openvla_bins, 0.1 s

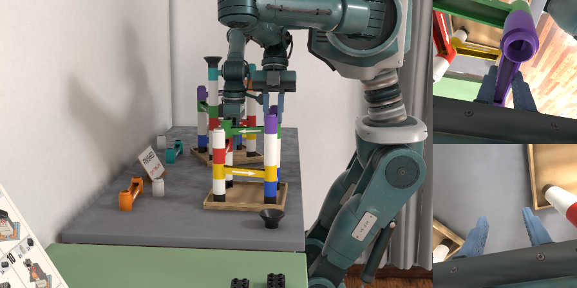R 52 -3 1704, 1 98 22, -17 22 -96, 52. L 145 -66 1508, -5 99 -11, 99 3 -17, 23. Base. Camera 486, -1 -98 -22

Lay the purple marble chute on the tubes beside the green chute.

128 128 128 128 128 128 120 128 128 128 128 128 128 85 128 128 128
